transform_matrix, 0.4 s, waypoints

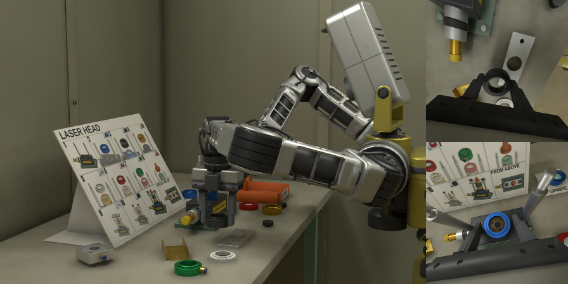R 487 11 83, 70 -1 -71, -1 -100 0, 65. L 403 183 57, 0 -1 -100, -100 1 0, 55. Base. Camera -50 1498 441, 33 -93 -14, -94 -33 0
right matrix: 0.711 -0.013 0.703 0.487 -0.008 -1.000 -0.010 0.011 0.703 0.002 -0.711 0.083; gripper: 0.065
left matrix: -0.011 -1.000 0.005 0.403 -1.000 0.011 -0.006 0.183 0.006 -0.005 -1.000 0.057; gripper: 0.055
base: 0.000 0.000 0.000

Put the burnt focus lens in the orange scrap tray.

right matrix: 0.710 -0.018 0.704 0.491 -0.013 -1.000 -0.013 0.011 0.704 0.000 -0.710 0.080
left matrix: -0.024 -1.000 -0.003 0.403 -1.000 0.024 0.000 0.183 0.001 0.003 -1.000 0.058; gripper: 0.045
